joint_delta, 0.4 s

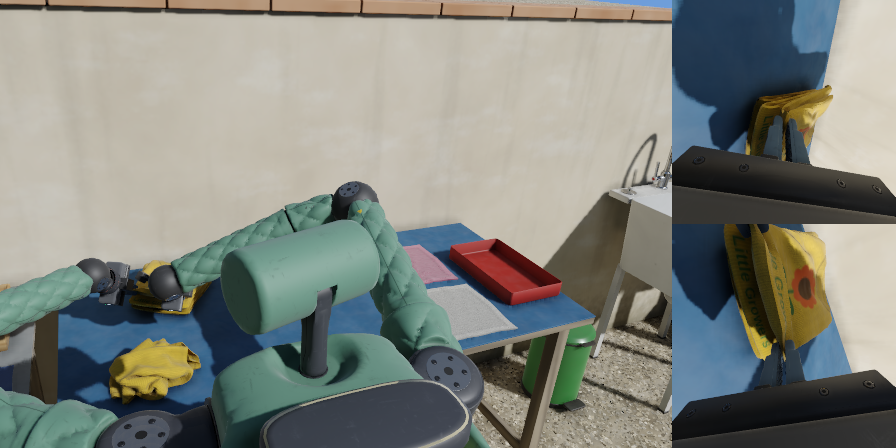R joints 107 11 -116 98 53 -81 30, 863 91 871, 73 -24 -64, 57 -29 77, 6. L joints 89 53 -95 101 72 -35 -63, 927 216 871, 62 -45 -64, 57 -29 77, 6. Torso joints 522. Base. Camera -552 253 1736, 83 -37 -41, -38 -92 5

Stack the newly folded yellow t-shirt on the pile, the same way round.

R501500502503502497500528 L501503501504501499500528 B500500500
